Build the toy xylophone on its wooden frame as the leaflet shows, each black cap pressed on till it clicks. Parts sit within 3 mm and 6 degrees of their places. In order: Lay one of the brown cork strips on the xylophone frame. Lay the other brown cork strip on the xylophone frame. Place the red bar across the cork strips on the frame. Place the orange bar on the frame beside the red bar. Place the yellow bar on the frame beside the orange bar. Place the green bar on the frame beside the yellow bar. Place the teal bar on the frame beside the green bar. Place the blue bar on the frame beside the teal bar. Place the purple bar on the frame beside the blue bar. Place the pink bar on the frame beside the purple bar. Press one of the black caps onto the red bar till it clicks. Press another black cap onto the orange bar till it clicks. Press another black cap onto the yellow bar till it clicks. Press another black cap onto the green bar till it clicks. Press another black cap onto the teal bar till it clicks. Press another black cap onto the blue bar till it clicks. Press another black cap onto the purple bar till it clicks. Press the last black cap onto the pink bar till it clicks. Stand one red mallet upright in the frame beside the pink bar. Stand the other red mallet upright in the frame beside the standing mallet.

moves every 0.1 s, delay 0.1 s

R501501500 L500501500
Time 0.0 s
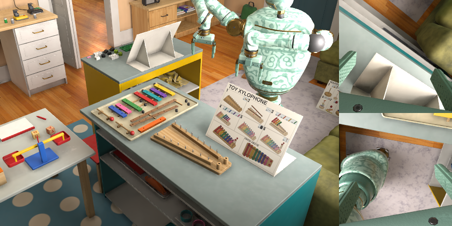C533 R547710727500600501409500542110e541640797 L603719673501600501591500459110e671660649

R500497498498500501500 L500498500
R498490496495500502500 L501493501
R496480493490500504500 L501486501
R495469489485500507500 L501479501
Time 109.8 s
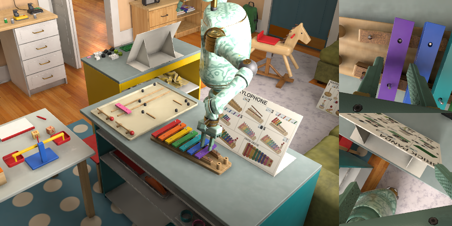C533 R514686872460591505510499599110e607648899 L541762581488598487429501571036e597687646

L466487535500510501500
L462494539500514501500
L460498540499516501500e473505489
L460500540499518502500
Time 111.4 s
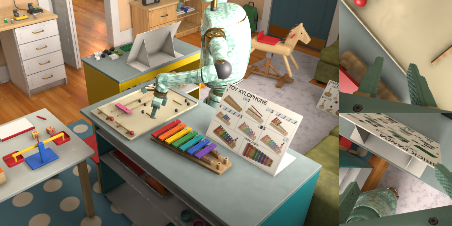C533 R514686872460591505510499599110e607648899 L475758643473596505520500598036e565684639

L462500541501519502500
L462500541501518502500
L463500541501518502500e447498513
L464500540501519502500
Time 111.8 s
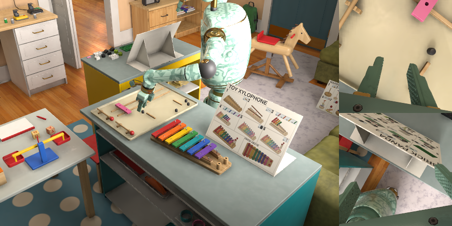C533 R514686872460591505510499599110e607648899 L458759660473595514545500589036e547685641

L463500539501519502500
L465504540502517501500
L466507539501514501500
L468510536501510501500
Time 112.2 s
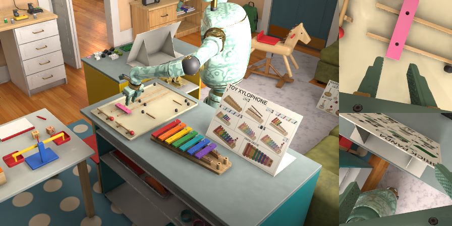C533 R514686872460591505510499599110e607648899 L442760676476594523567499574036e527684648

L478515527500505501500
L489516517500502501500
L498511508
hold
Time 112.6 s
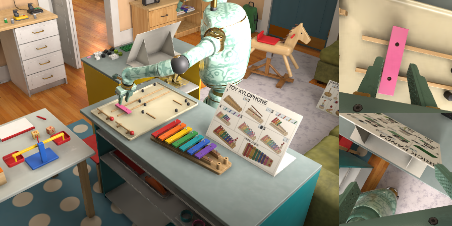C533 R514686872460591505510499599110e607648899 L432765685477594525573499569036e514687657

hold
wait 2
L503500501
L503499500
hold
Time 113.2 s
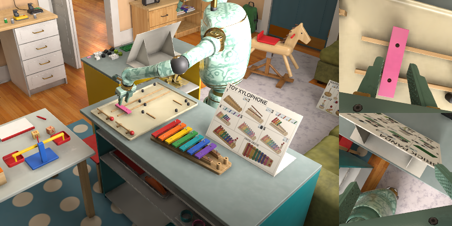C533 R514686872460591505510499599110e607648899 L432766685477594525572499569036e514687657

hold
hold
L503506502
L503513502
L503518502500501499500
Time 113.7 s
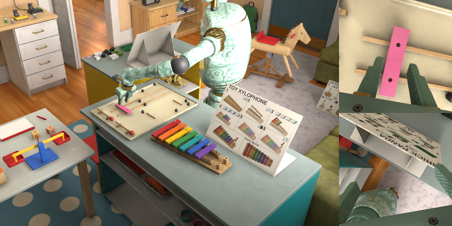C533 R514686872460591505510499599110e607648899 L432767685477594525572499569036e514688657

L503519502
L503517502499501500500
L503512502
hold
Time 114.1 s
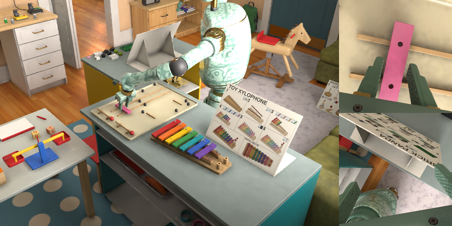C533 R514686872460591505510499599110e607648899 L432774685478594525573499568036e512691659

hold
hold
hold
L503500502500500500464
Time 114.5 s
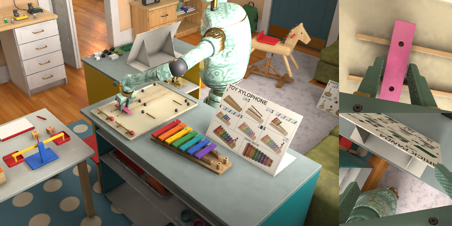C533 R514686872460591505510499599110e607648899 L432776685478594525574499568036e512692659

hold
hold
hold
L504493502
L504482502
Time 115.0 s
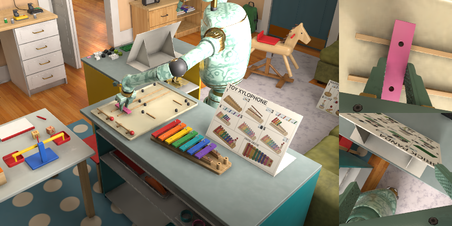C533 R514686872460591505510499599110e607648899 L432776685478594526574499568027e512692659

L508471497500499500500
L517464489500497500500
L528467479500493499500
L536477471500489499500
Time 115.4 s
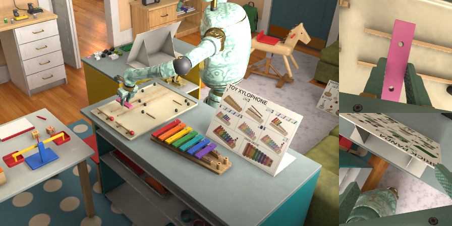C533 R514686872460591505510499599110e607648899 L436763681476594525571500570027e517687654

L540488466500485499500
L542494464500483499500
L542497464500483499500
L542498464500483499500
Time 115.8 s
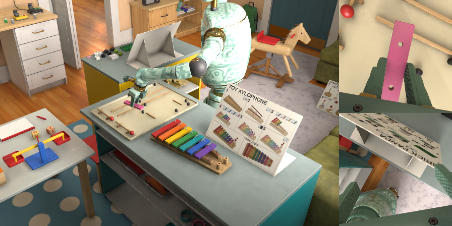C533 R514686872460591505510499599110e607648899 L452758666471594519554499584027e536684644

L543499464500482499500
L543500464500482499500
L543500464500483499500
Re481483499 L542499464500483500500e533503499
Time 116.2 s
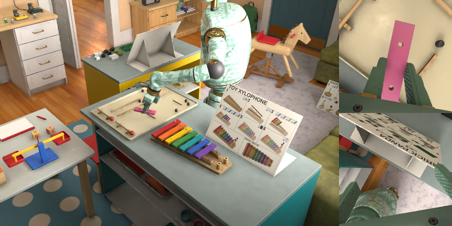C533 R514686872460591505510499599110e607648899 L468758650468594511531499595027e556684639

L542499465500483500500e531505501
L542499465500482499500e527504502
L542500465500483499500
L542499464500483500500
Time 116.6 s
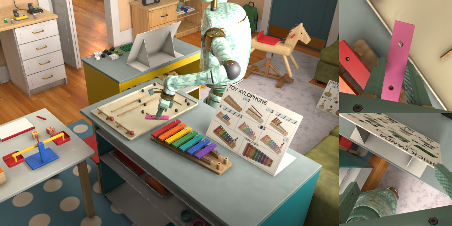C533 R514686872460591505510499599110e607648899 L483757635466594503509500600027e576685639

L542499464500483500500
L542499464500482499500e514503504
L542500465500482499500e511505504
L543500465500482500500e510503504
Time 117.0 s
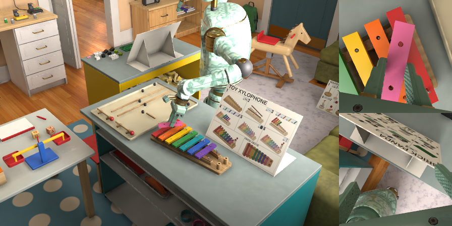C533 R514686872460591505510499599110e607648899 L502756617467594494480500598027e590685643

L543499464500483500500e507502503
L542499464500483500500e502504501
L542499465500482500500e499505500
L542499465500482500500e495504498
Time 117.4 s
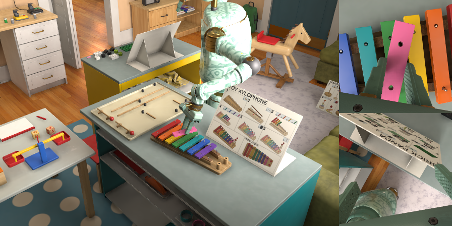C533 R514686872460591505510499599110e607648899 L520756601469594486456499590027e600685647

L542499465500483500500e492506496
L543500465499483500500e490507494
L543501466499485500500e486508492
L541502468500489500500e482509490
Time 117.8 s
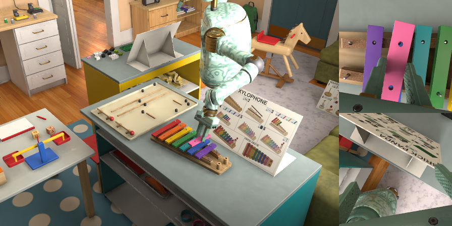C533 R514686872460591505510499599110e607648899 L537755585474594478435500576027e605685650

L534504473500494500500e479511489
L526506481500497500500e477512487
L516507490
L507504498
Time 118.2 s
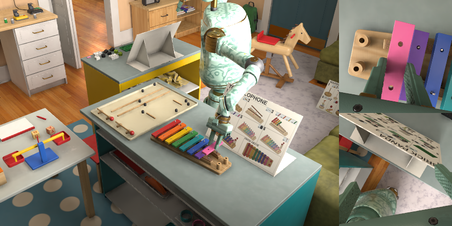C533 R514686872460591505510499599110e607648899 L550757573475594476429499570027e605687650

hold
hold
hold
hold
L501501504
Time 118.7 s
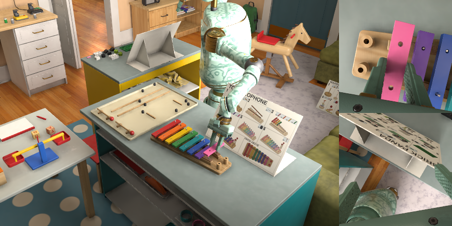C533 R514686872460591505510499599110e607648899 L550757573476594476429500570027e605687650

hold
L501501504
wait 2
L501505505500500499500
L500508505499500499500
L500508505
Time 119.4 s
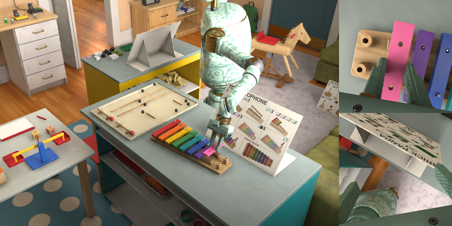C533 R514686872460591505510499599110e607648899 L550758573477594476429501571027e605687650

L501507505
hold
L501502504500500500500
hold
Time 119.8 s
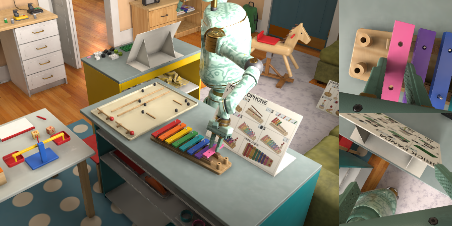C533 R514686872460591505510499599110e607648899 L550760573477594475429501570027e605688650

hold
L502504503
L502506503
L501507503
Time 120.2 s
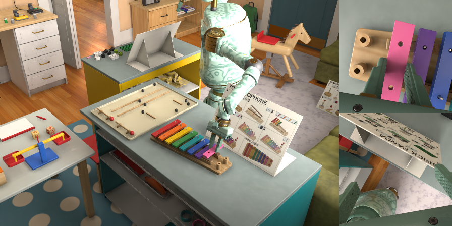C533 R514686872460591505510499599110e607648899 L550761573477594475429502571027e605688650

L501507504
L502510504
L502513504
L502513504
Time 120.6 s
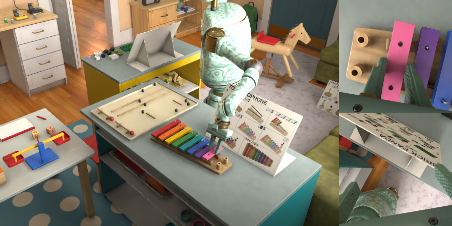C533 R514686872460591505510499599110e607648899 L550764573477594475429502571027e604690650

L501510504
L501506504
hold
hold
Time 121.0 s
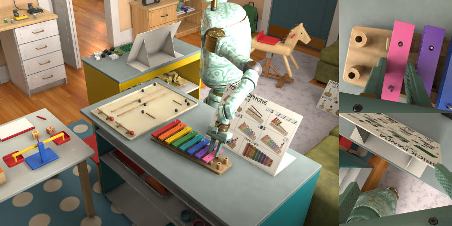C533 R514686872460591505510499599110e607648899 L550767573477594474429502571027e603691649

L502502505501500500510
L502502505500500500509
hold
hold
L501499504
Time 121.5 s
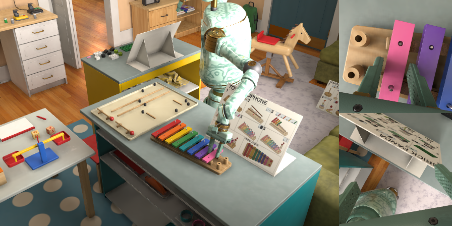C533 R514686872460591505510499599110e607648899 L550767573477594474429502571036e604691650

L501489504
L499479507
L491477520501502500500e492496496
L482480534500506501500
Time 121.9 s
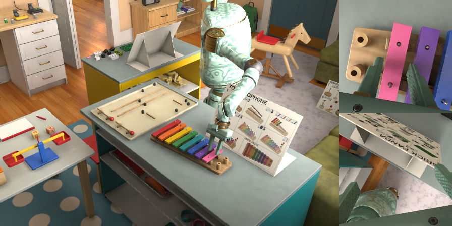C533 R514686872460591505510499599110e607648899 L549763574477594474429502571036e605688650

L475487543499512501500
L473493546499516501500
L473497546500518502500
L474499544500519502500e491507494
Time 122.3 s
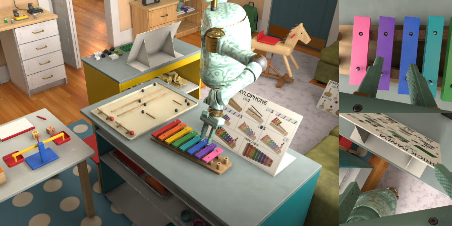C533 R514686872460591505510499599110e607648899 L540756589473593476441503580036e610684654

L475500544500519502500
L475500545500519502500
L475499545501520502500
L475499545501520502500e482507487
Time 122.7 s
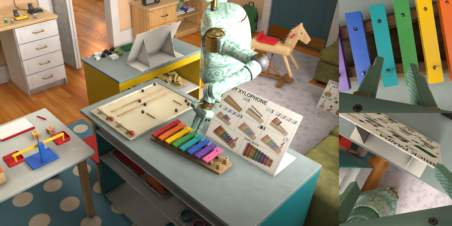C533 R514686872460591505510499599110e607648899 L529755607465592484464503593036e612684655

L474499545500519503500e480509486
L475500545500519503500e478507485
L476499545501519502500e477505484
L477499545501519502492e474505483
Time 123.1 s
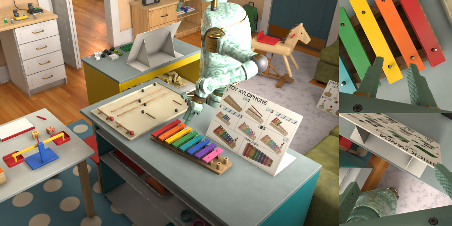C533 R514686872460591505510499599110e607648899 L518755625459591495492502600036e610685654

L477499546501519502500e471505482
L478499546501519502500e470505482
L478499546501519502500e468506482
L479499546501519502500e465505482
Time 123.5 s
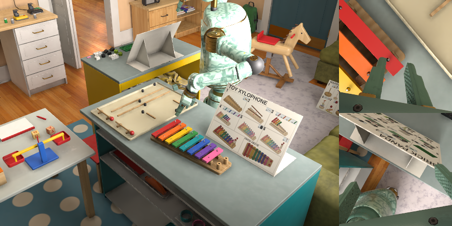C533 R514686872460591505510499599110e607648899 L508754643457590508519501598028e604685650

L480498547501519502500e463505483
L481498548501519502500
L481499548501519501500
L481499547502519501500
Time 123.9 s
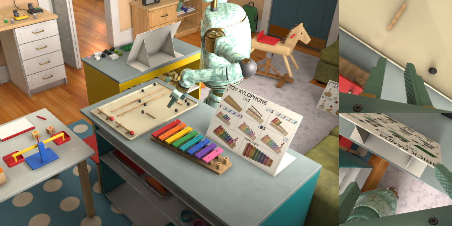C533 R514686872460592505510499599110e607649899 L499754662459589520546501589028e594686645

L482499547502519501500
L483498548502519502500
L483498551501518502500
L483499552501516501500
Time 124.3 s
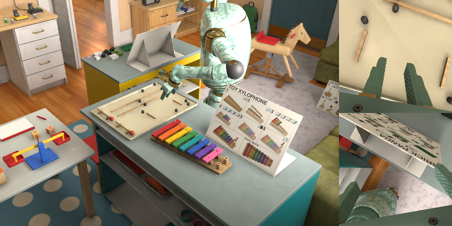C533 R514686872460591505510499599110e607649899 L490753681465588533569500573028e577686640

L483499554501511500500
L482499555501506500500
L483499555501503500500e442497507
L483499555e443496512
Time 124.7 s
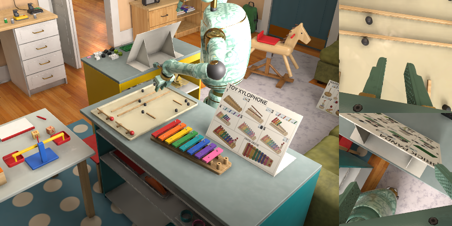C533 R514686872460591505510499599110e607649899 L482752703470587540580500560028e555685639

L484499555e444496517
L484500555e446497521
L484499555
L484499554
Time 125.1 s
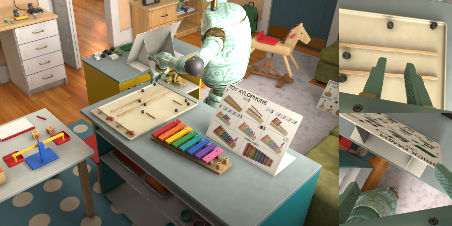C533 R514686872460591505510499599110e607648899 L475752725471587541581499559028e529683647

L485499554
L484499554
L484500553
L484500553e471503535
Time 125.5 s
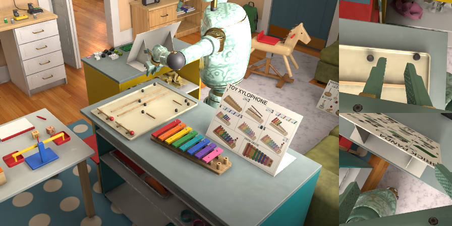C533 R514686872460591505510499599110e607648899 L467751747471587540580499559028e507683663

L484501552e475503536
L485502549
L488505538
L492506526
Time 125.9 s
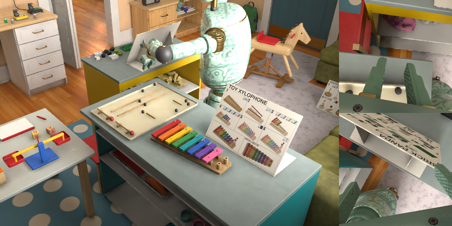C533 R514686872460591505510499599110e607648899 L461751769471587540581500559028e494684683

L496504513
L499502505
hold
hold
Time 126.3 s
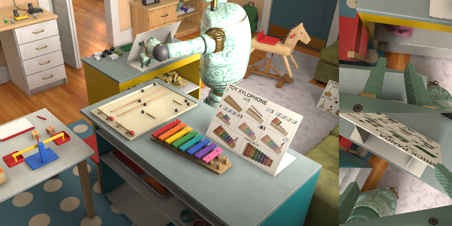C533 R514686872460591505510499599110e607648899 L458753776471587540580500559028e491685690

hold
hold
hold
L502502501
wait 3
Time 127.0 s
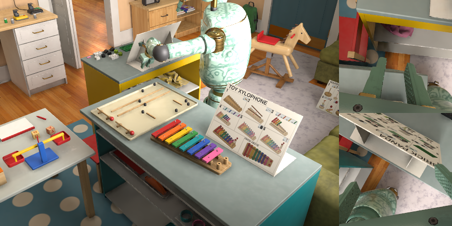C533 R514686872460591505510499599110e607648899 L458753776470587540580500560028e491686689

B498502500
B490508500
B481517499
B473524499
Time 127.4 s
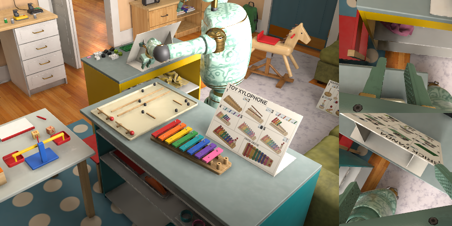C533 R516687870460592505510499599110e609648898 L460753774471587540580499560028e492686688

B470526499
L502501501 B470526499
B475522498
B482515499
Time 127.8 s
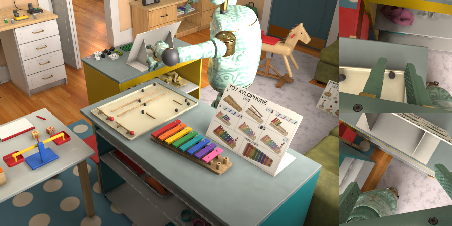C533 R528686858460591505511499599110e620648886 L472753762470586541581500559028e503686677

hold
hold
hold
hold
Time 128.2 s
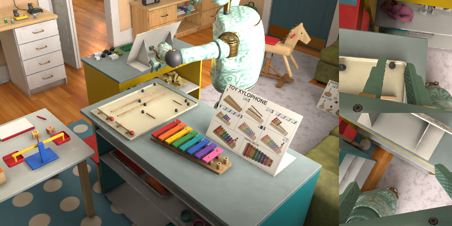C533 R531686856460592505511499599110e624648882 L475753760471587541581500559028e507686673

hold
hold
hold
Re483480496 L502509501
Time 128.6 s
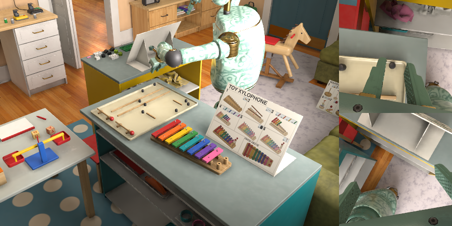C533 R531686856460591505511499599110e625648882 L475753759471587541581500559028e507686673

L503518501
L503528501
L502533502
L503535502
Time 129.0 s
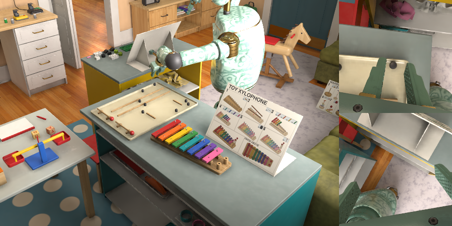C533 R531686856460591505511499599110e625647881 L475761759471587541581500559028e507690673

L503534502
L503527501
L502519501
L502510501
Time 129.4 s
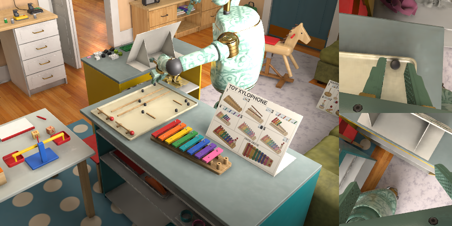C533 R531686856460591505511499599110e625647881 L475773760471587541581500559028e508699675

hold
hold
hold
L502501502500500500472
hold
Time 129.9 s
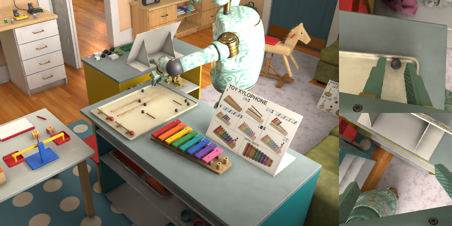C533 R531686856460591505511499599110e625647881 L475775760471587541581500559028e508700675

hold
hold
L501494501
L502483501e502486488
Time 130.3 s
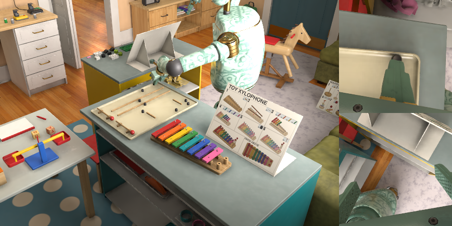C533 R531686856460591505511499599110e625647881 L475775760471586541581499559000e508700675

L501477491
L499479474
L497486459
L496492451
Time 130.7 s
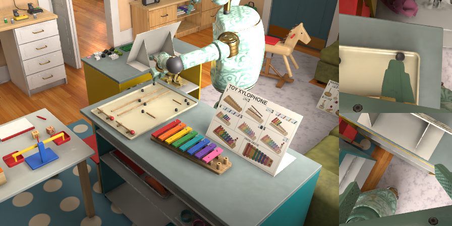C533 R531686856460591505511499599110e625647881 L475767754470586541580500559000e509694670

L497497449499499499500
L497499448499498499500
L496500448499496499500e531494460
L496501448500495500500e532494464
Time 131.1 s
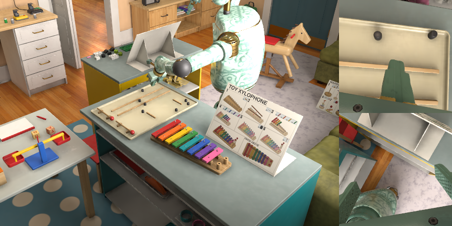C533 R531686856460591505511499599110e625647881 L472764733470587540580499561000e519690653

L498500448500494500500
L500500448499494500500
L503500448499494499500
L505499448499494499500
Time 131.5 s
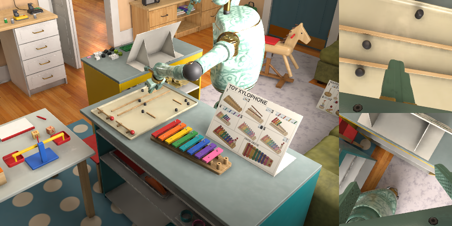C533 R531686856460591505511499599110e625647881 L470764710467586538574499567000e531688639

L509498449500494500500
L513498450500494500500
L518498451499494500500
L523497454499494500500
